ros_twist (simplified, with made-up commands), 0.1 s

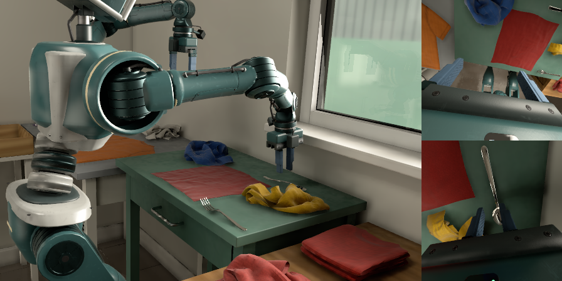R 611 -138 887, 9 0 -100, 100 0 9, 30. L 423 189 1148, 0 0 -100, 0 -100 0, 110. Base. Camera -340 -1106 1291, 55 80 -24, 83 -56 4

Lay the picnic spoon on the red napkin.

right_twist: {linear: {x: 0.038, y: 0.001, z: -0.077}, angular: {x: 0.02, y: -0.09, z: -0.02}}
right_gripper: {position: 0.030}
left_twist: {linear: {x: 0.000, y: 0.000, z: 0.000}, angular: {x: 0.00, y: 0.00, z: 0.00}}
left_gripper: {position: 0.110}
cmd_vel: {linear: {x: 0.000, y: 0.000}, angular: {z: 0.00}}
